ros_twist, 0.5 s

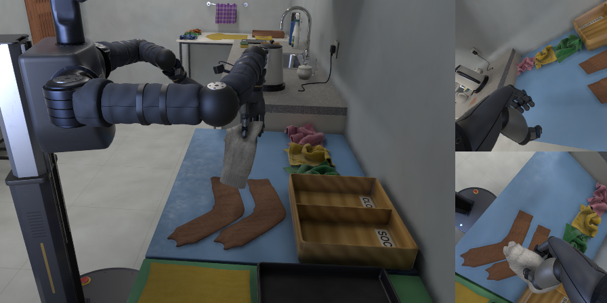R 509 -116 241, -21 -64 -74, 22 71 -67, 8, tips 17 37 123, 21 60 125, 4 60 125, -12 56 122, -28 57 109. L 414 223 206, 0 1 -100, -98 -18 0, 40, tips 15 -19 125, 21 -74 125, 4 -74 126, -12 -75 122, -27 -77 109. Base. Camera 231 -1079 670, 21 88 -43, 98 -22 2

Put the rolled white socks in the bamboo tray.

right_twist: {linear: {x: 0.046, y: -0.043, z: 0.018}, angular: {x: -0.01, y: -0.04, z: 0.03}}
right_gripper: {position: 0.000}
right_thumb: {thumb_x: 0.000, thumb_y: 0.000, thumb_z: 0.000}
right_index: {index_x: 0.000, index_y: 0.000, index_z: 0.000}
right_middle: {middle_x: 0.000, middle_y: 0.000, middle_z: 0.000}
right_ring: {ring_x: 0.000, ring_y: 0.000, ring_z: 0.000}
right_little: {little_x: 0.000, little_y: 0.000, little_z: 0.000}
left_twist: {linear: {x: 0.000, y: 0.000, z: 0.000}, angular: {x: 0.00, y: 0.00, z: 0.00}}
left_gripper: {position: 0.040}
left_thumb: {thumb_x: 0.000, thumb_y: 0.000, thumb_z: 0.000}
left_index: {index_x: 0.000, index_y: 0.000, index_z: 0.000}
left_middle: {middle_x: 0.000, middle_y: 0.000, middle_z: 0.000}
left_ring: {ring_x: 0.000, ring_y: 0.000, ring_z: 0.000}
left_little: {little_x: 0.000, little_y: 0.000, little_z: 0.000}
cmd_vel: {linear: {x: 0.000, y: 0.000}, angular: {z: 0.000}}
